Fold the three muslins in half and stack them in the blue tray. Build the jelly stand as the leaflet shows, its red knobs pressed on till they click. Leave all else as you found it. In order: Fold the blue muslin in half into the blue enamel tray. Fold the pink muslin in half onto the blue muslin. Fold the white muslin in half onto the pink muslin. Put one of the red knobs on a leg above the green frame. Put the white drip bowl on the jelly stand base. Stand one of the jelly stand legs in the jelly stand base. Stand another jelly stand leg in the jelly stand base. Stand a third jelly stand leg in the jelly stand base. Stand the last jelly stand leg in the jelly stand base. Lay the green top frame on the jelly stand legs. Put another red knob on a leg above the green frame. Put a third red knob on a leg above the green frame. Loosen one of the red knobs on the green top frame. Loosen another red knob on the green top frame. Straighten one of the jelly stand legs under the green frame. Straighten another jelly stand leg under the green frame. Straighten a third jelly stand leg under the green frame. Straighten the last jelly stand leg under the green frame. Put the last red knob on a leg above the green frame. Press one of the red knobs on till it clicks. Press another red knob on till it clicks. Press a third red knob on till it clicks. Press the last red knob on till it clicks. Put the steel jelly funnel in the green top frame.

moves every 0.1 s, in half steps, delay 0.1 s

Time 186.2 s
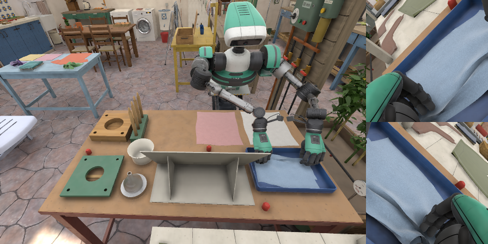C539 R591668386499600496507496400014t515531624i521560626m504559625r488560622l472562609e521600461 L637668382500600497523503597013t515469624i521442626m504440626r488440622l472437609e683636480

Rt500504500i500494500m500495500r500495500l500494500 Lt500496500i500506500m500506500r500505500l500506500
Rt500504500i500494500m500495500r500495500l500494500 Lt500496500i500507499m500506500r500506500l500506500
Rt500504500i500494499m500494500r500495500l501494500 Lt500496500i500507498m500506499r500506500l500506500
Rt500505500i500493499m500494500r500495500l501494500 Lt500496500m500506499r500506500l500506500
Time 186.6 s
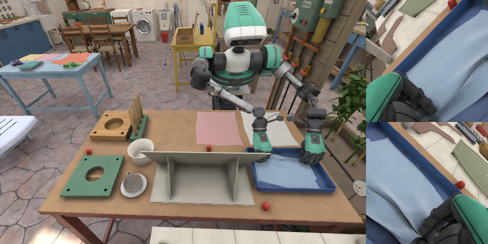C539 R591668386499600496507496400003t515535624i521553626m504553626r488554622l472554610e521600461 L637668382500600497523503597001t515464624i521449626m504447626r487446622l472445610e683636480

Rt500505500m500494500r500495500 Lt500494500m500505500r500506500l501505500
Rt500507500r500496500 Lt500493500
Rt500507498m500497498r500497500 Lt501492498i499504499m501503499
Rt501514495i499492497m501494497 Lt501484495i499509497m501505497
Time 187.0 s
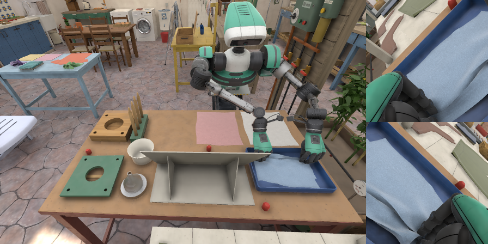C539 R591668386499600496507496400000t515535626i521551626m504550627r488548622l473549610e521600461 L637668382500600497523503597000t515464626i522449626m504451627r487453622l473451610e683636480

Rt502520493i499488496m501493496 Lt502479492i498512495m501507496
Rt502521492i498488495m501492496
hold
Rt502522493
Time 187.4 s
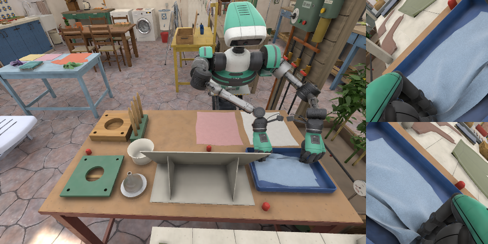C539 R591668386499600496507496400000t515535625i522550625m504549627r488547622l473549610e521600461 L637668382500600497523503597000t514463625i521450626m504451626r487453622l473451610e683636480

Ri500490496
hold
R500494500 L501492502498500501500
R499486498497500499500t502522492 L501484502
R500472496496500500500 L502472499496500500500
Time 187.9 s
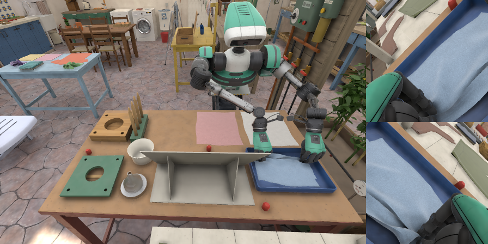C539 R590667386500600496507496400000t515535626i521549625m504550627r488547622l473549610e521600461 L637667382500600496523504597000t514463625i520449626m504451626r487453622l473451610e684636481

R502464493493500498500 L501464497494500500500
R501456487491500499500 L502456495490500502500
R500452483489500498500 L501452491489500504500
R500448478487500499500 L500448483486500503500
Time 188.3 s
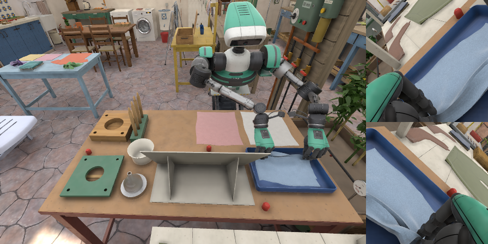C539 R591659383500599490507490401000t515535626i521549625m504550627r488547622l473549610e520596462 L637659381499599490523510597000t514463625i520449626m504451626r487453622l473451610e685634481

R500450477487500499500 L499450475488500502500
R499450475487500501500 L500450472488500502500
R499452475487500501500 L500452472486500503500
R500450477487500499500 L501452474486500503500
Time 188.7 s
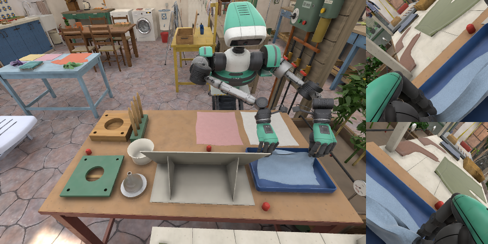C539 R590649378500598481507481402000t515535626i521549625m504550627r488547622l473549610e520593462 L637649375497598481522519596000t514463625i520450626m504451626r487453622l473451610e684632479

R500452477487500499500 L501452474488500502500
R499452475487500499500 L501450474488500502500
R499452475487500499500 L499452475488500502500
R500452477487500499500 L500452477486500503500
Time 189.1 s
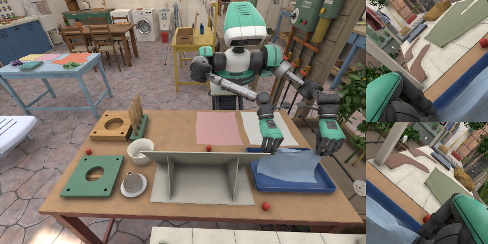C539 R590640373501596473507473404000t515535626i521549625m504550627r488547622l473549610e521591463 L637640370495596474522526594000t514463625i520450626m504451626r487453622l473451610e682630477

R500452477489500498500 L501452476488500502500
R500454477489500500500 L500456478488500502500
R498460479489500500500 L498460479490500502500
R499470485491500499500 L499472485492500501500
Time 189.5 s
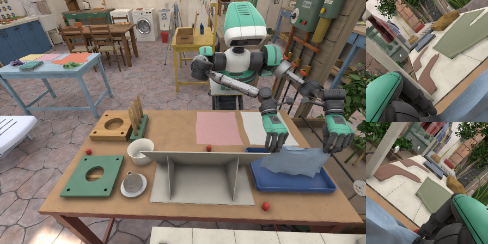C539 R590630367502594465507465407000t515535626i521549625m504550627r488547622l473549610e522588463 L637630365493594466522535591000t514463625i520450626m504451626r487453622l473451610e680627474

R500480489 L500478489494500502500
R500490496 L500490496
R501496497498500501500 L501494497
hold
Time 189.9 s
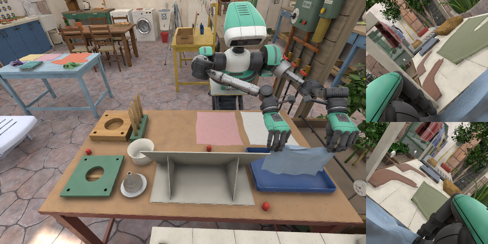C539 R590627366502593463507463407000t515535626i521549625m504550627r488547622l473549610e523588463 L637627363492593464521537590000t514463625i520450626m504451626r487453622l473451610e679627473

hold
hold
hold
hold
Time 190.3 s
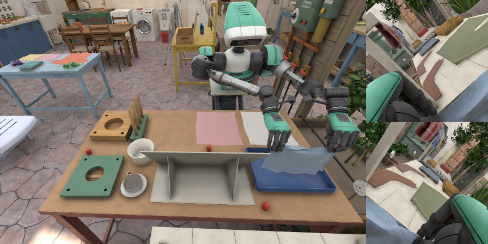C539 R590627366502593462507462408000t515535626i521549625m504550627r488547622l473549610e523588463 L637627363492593464521537590000t514463625i520450626m504451626r487453622l473451610e679626473

hold
hold
R499498503
hold
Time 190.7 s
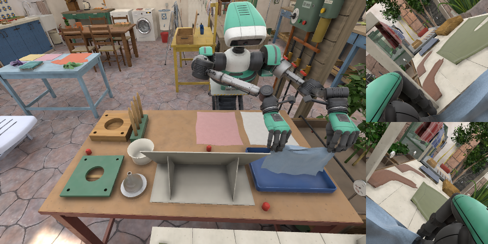C539 R590627366502593462507462408000t515535626i521549625m504550627r488547622l473549610e523588463 L637627363492593464521537590000t514463625i520450626m504451626r487453622l473451610e679627473

hold
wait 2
R500498494 L500498496497500499500
R501496487497500499500 L499496487496500500500
R501494476494500500500 L500494478494500502500
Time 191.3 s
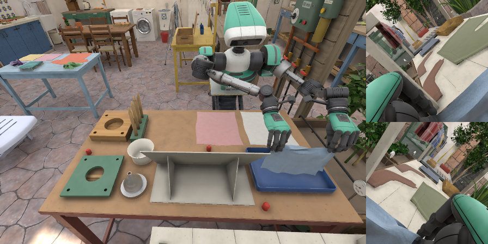C539 R590627365502592462507462408000t515535626i521549625m504550627r488547622l473549610e524588463 L637627362492592462521539590000t514463625i520450626m504451626r487453622l473451610e679626472

R499494468491500499500 L501492470493500503500e489490489
R498494462489500500500 L501492463490500502500
R499494458489500500500 L501494459490500502500
R499496453489500498500 L500498455488500502500
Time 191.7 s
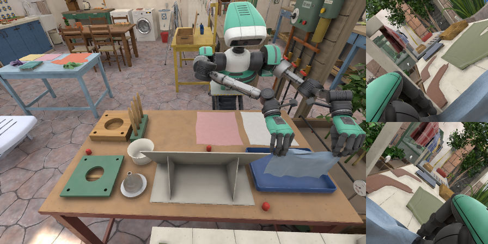C539 R590626357502590456507456410000t515535626i521549625m504550627r488547622l473549610e528590462 L637626354491590457521544587000t514463625i520450626m504451626r487453622l473451610e675625470

R500500451489500498500 L501498452488498502500
R501502446487500499500 L500504449488498502500
R501504446487500501500 L501506446488500502500
R499508458489500500500 L501510457490500502500
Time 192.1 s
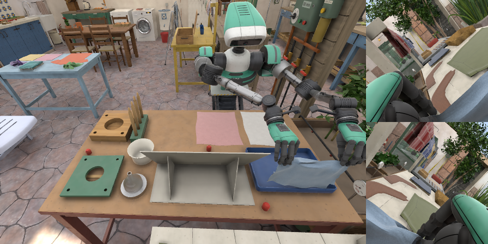C539 R590626346503586449506449414000t515535626i521549625m504550627r488547622l473549610e539597462 L637626344489586450520551584000t514463625i520450626m504451626r487453622l473451610e668623466

R498514473491502499500e539538502 L502514471492500501500
R499528485493502498500e520538501 L501526485494500500500
R500544494 L500540494
R500550500498500501500 L500550500
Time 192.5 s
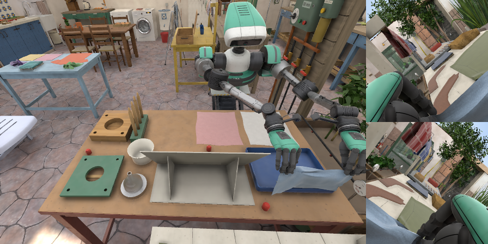C539 R590632342503584446505446416000t515535626i521549625m504550627r488547622l473549610e544604462 L637632339488584447519554582000t514463625i520450626m504451626r487453622l473451610e665624465

R500550504 L500550504
R501546513 L501546513
R502542521 L500542522
R501540530 L501540530
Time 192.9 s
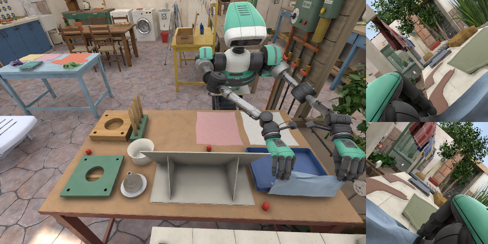C539 R590641344503584445506445417000t515535626i521549625m504550627r488547622l473549610e540607462 L637641341489584447519554582000t514463625i520450626m504451626r487453622l473451610e667630467

R499540537 L499538537
R500536539502498499500 L500534539
R500532539 L500530539
R501528540e468494500 L498528539e531522531
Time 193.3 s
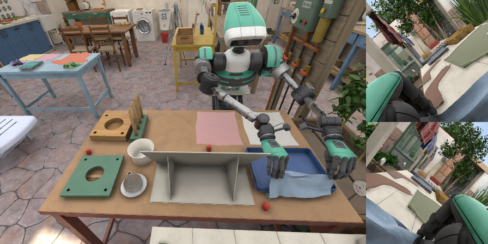C539 R590649351503584445506445417000t515535626i521549625m504550627r488547622l473549610e531607461 L637648349489584447519554582000t514463625i520450626m504451626r487453622l473451610e673637473

R501526542 L499526541
R502522544 L500524545
R500522545 L501522547
R500520545 L498522546
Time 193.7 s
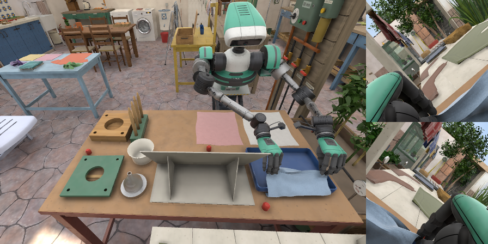C539 R590654360503584445506445417000t515535626i521549625m504550627r488547622l473549610e524606461 L637654357489584447519555582000t514463625i520450626m504451626r487453622l473451610e679642480

R500520545 L500520545
R500518545 L500518545
R502518544 L500518545
R503518546 L500516545
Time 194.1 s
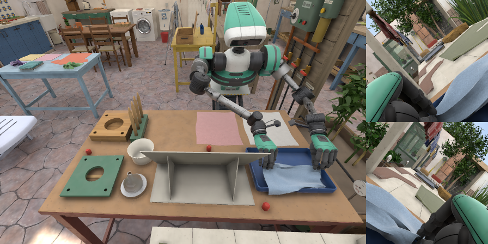C539 R590657368503583445506445417000t515535626i521549625m504550627r488547622l473549610e520606461 L637657365489584447519554582000t514463625i520450626m504451626r487453622l473451610e683645486

R501518547 L498518546
R500518545 L499516548
R500518545e490490502 L500518545
R501516540e498480501 L501516540
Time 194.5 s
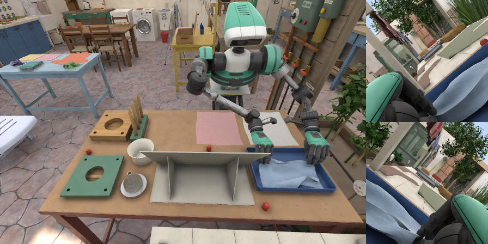C539 R591661378503584445506445417000t515535626i521549625m504550627r488547622l473549610e515607462 L637661376489584447519555582000t514463625i520450626m504451626r487453622l473451610e688648495

R501512536e502478499 L499514537
R502510527e502486499 L500510528
R501508519e502492499 L501508519
R499502509 L501504508
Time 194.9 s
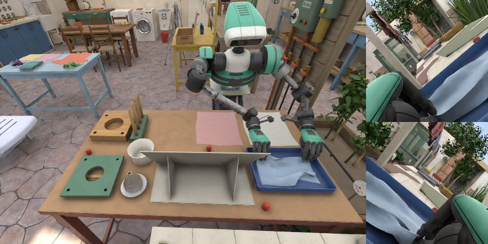C539 R591664384503583445506445417000t515535626i521549625m504550627r488547622l473549610e515603462 L638664381489584447519555582000t514463625i520450626m504451626r487453622l473451610e690649500

hold
hold
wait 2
R501490497 L499490498
R502478493 L500478494
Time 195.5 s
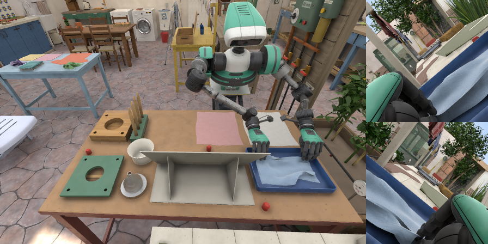C539 R591664384503584445506445417000t515535626i521549625m504550627r488547622l473549610e515603462 L637664382489584447519554582000t514463625i520450626m504451626r487453622l473451610e690649500

R501464485 L499464485
R498454479 L500454478
R498444473 L500444472
R499438470 L501438470
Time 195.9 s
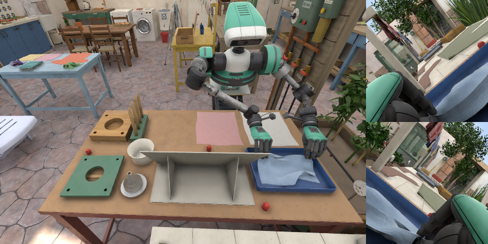C539 R591657381503584445506445417000t515535626i521549625m504550627r488547622l473549610e515600462 L637657379489584447519554582000t514463625i520450626m504451626r487453622l473451610e690647497

R500434468 L500434468
R500432466 L500434466
R501434463 L499434464
R499436460 L500436461
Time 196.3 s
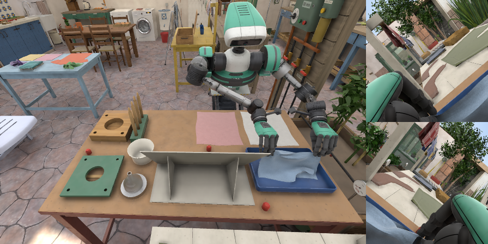C539 R591642373503584445506445416000t515535626i521549625m504550627r488547622l473549610e516593463 L637642371489584447519554582000t514463625i520450626m504451626r487453622l473451610e687641487

R499440458 L499442458
R497446454 L500448455e477468457
R498452449 L500452449
R497456443 L501456442
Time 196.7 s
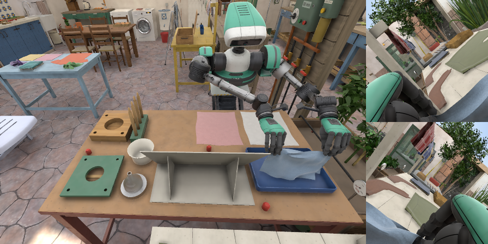C539 R590631364503584446506446416000t515535626i521549625m504550627r488547622l473549610e520590463 L637631362489584447519554582000t514463625i520450626m504451626r487453622l473451610e682635478

R500464438 L499464436
R498474432 L500474434
R498488428 L501488429
R500498427 L502500428
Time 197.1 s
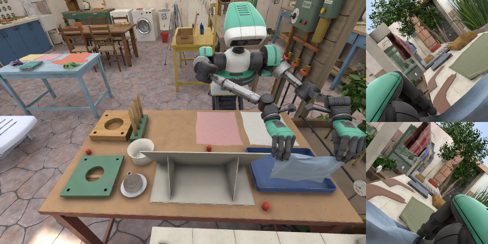C539 R590626350503584446506446416000t515535626i522549625m504550627r488547622l473549610e531593462 L637626348488584447520554582000t514463625i520450626m504451626r487453622l473451610e672628469

R499510442497502499500e582556501 L501512442
R500520466e560548505 L502518465
R497530486498502501500e531536503 L501526485
R499528496 L500526496
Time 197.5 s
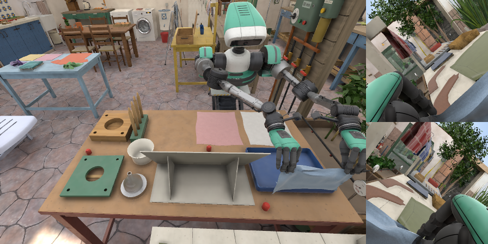C539 R590629342503584446506446416000t515535626i522549625m504550627r488547622l473549610e544602462 L637629339488584447520554582000t514463625i520450626m504451626r487453622l473451610e665624464

R498522501 L500522500
R500510500
hold
L499498503
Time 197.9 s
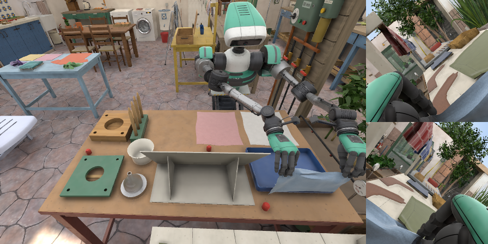C539 R590632342503584446506446416000t515535626i522549625m504550627r488547622l473549610e544604462 L637632339488584447519554582000t514463625i520450626m504451626r487453622l473451610e664625465

hold
hold
L500500500
hold
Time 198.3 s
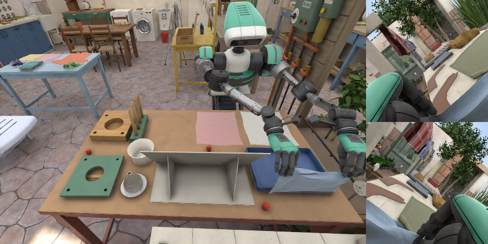C539 R590632342503584446505445416000t515535626i522549625m504550627r488547622l473549610e544604462 L637632339489584447519554582000t514463625i520450626m504451626r487453622l473451610e664625465

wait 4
R500488500 L500486500
R500474500 L500472500498500501500
R499456503498500501500 L500454500
R499446503 L502448499498500501500
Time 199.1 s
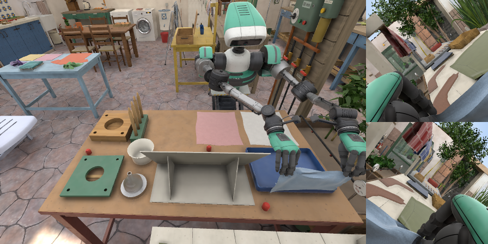C539 R590629342503584446506446416000t515535626i521549625m504550627r488547622l473549610e544602462 L636629339488584447519555581000t514463625i520450626m504451626r487453622l473451610e664624464

R499448503497500499500 L499450498498500501500
R501464502497500499500 L499464498
R498480501 L500482500
L500492500
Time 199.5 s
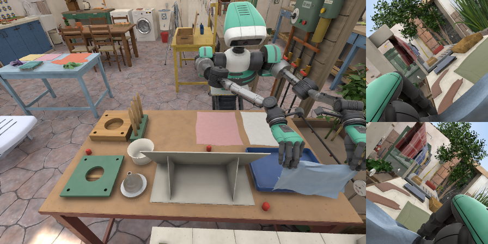C539 R590620342503583444505444417000t515535626i522549625m504550627r488547622l473549610e543599463 L636620339488583446519556581000t514463625i520450626m504451626r487453622l473451610e663620463

hold
hold
hold
hold
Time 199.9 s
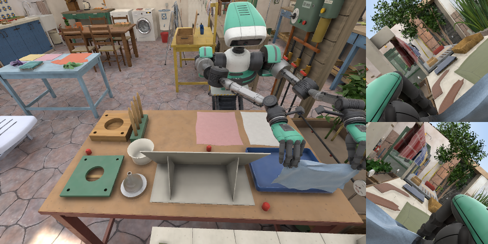C539 R590620342503583444505444417000t515535626i522549625m504550627r488547622l473549610e543598463 L636620339488583446519555581000t514463625i520450626m504451626r487453622l473451610e663620463

hold
hold
hold
hold
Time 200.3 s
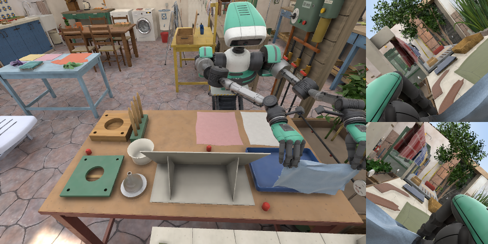C539 R590620342503583444505444417000t515535626i522549625m504550627r488547622l473549610e543598463 L636620339488583446519556581000t514463625i520450626m504451626r487453622l473451610e663620463

hold
hold
hold
hold
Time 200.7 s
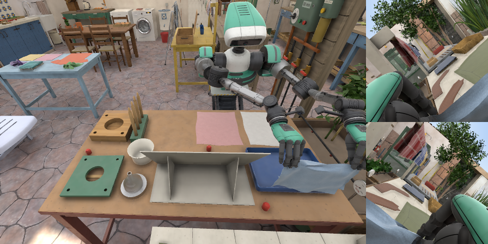C539 R590620342503583444505444417000t515535626i522549625m504550627r488547622l473549610e543598463 L636620339488583446519555581000t514463625i520450626m504451626r487453622l473451610e663620463

hold
hold
hold
hold
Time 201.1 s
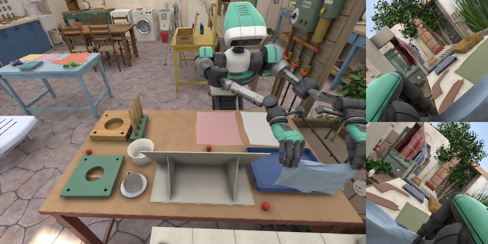C539 R590620342503583444505444417000t515535626i522549625m504550627r488547622l473549610e543598463 L636620339488583446519555581000t514463625i520450626m504451626r487453622l473451610e663620463

hold
R500506500 L500506500
R500514500 L500514500
R500526500 L501526502
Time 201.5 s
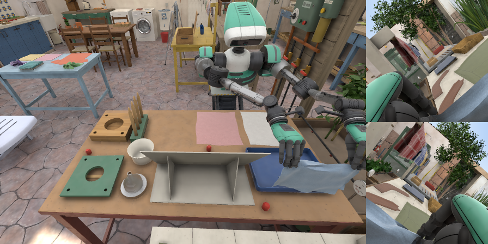C539 R590621342503583444505444417000t515535626i522549625m504550627r488547622l473549610e543599463 L636621339488583446519556581000t514463625i520450626m504451626r487453622l473451610e663620463

R500532500503500501500 L501532502
R500540500 L500540504502500499500
R503542501 L500544506
R502548510502500499500 L501546513
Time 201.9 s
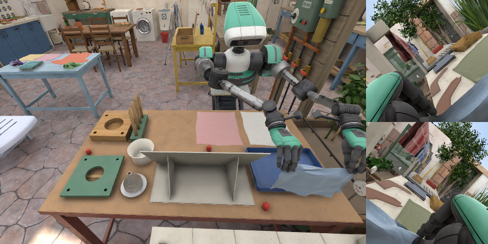C539 R590628342502583445506445417000t515535626i522549625m504550627r488547622l473549610e544602462 L636628339488584446519555581000t514463625i520450626m504451626r487453622l473451610e664625464

R499546520 L500544522
R499538530e443508490 L499536530e533532524
R500528539 L500528539
R502522544 L499524543
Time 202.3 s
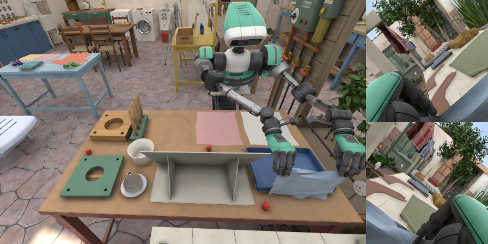C539 R590636346503584445505445417000t515535626i522549625m504550627r488547622l473549610e534604461 L637636344489584446519555581000t514463625i520450626m504451626r487453622l473451610e670631469

R501520547 L499520548
R501522547502498499500 L499520548
R500522545 L500522545502500499500
R499524543 L499524543
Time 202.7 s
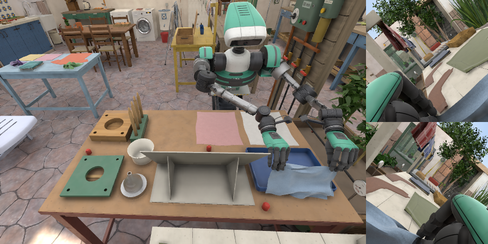C539 R590641355503584445506445417000t515535626i522549625m504550627r488547622l473549610e524604461 L637641353489584446519555581000t514463625i520450626m504451626r487453622l473451610e677637476

R502524544 L499524543
R501526542 L499524543
R501526542 L499526543
R501528540 L501528542
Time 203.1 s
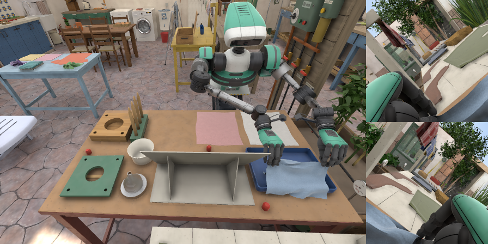C539 R590646364503584445506445417000t515535626i522549625m504550627r488547622l473549610e519605461 L637646361489584447519555582000t514463625i520450626m504451626r487453622l473451610e682642483

R501530540 L501530540
R501532540 L500530539
R500532539 L498532539
R501532536 L499532537500502500500
